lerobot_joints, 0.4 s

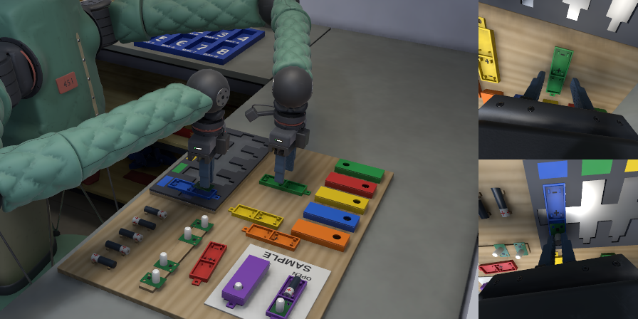R joints 99 58 -90 126 -83 93 -114, 619 -237 884, 0 0 -100, -4 100 0, 13. L joints 101 16 -96 92 100 -86 69, 764 -122 873, 0 0 -100, 12 99 0, 50. Torso joints 469. Camera 1011 -1268 1579, -26 83 -50, 95 32 4
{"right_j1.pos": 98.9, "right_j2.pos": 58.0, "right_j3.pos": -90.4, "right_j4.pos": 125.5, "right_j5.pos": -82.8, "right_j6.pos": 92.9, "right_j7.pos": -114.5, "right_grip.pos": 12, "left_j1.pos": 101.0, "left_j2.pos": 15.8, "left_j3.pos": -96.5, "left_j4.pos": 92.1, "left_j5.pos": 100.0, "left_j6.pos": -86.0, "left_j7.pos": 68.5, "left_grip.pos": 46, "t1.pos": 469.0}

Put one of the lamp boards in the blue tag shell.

{"right_j1.pos": 98.9, "right_j2.pos": 58.0, "right_j3.pos": -90.4, "right_j4.pos": 125.5, "right_j5.pos": -82.8, "right_j6.pos": 92.9, "right_j7.pos": -114.5, "right_grip.pos": 7, "left_j1.pos": 101.0, "left_j2.pos": 15.7, "left_j3.pos": -96.5, "left_j4.pos": 92.0, "left_j5.pos": 100.0, "left_j6.pos": -86.0, "left_j7.pos": 68.5, "left_grip.pos": 46, "t1.pos": 469.0}
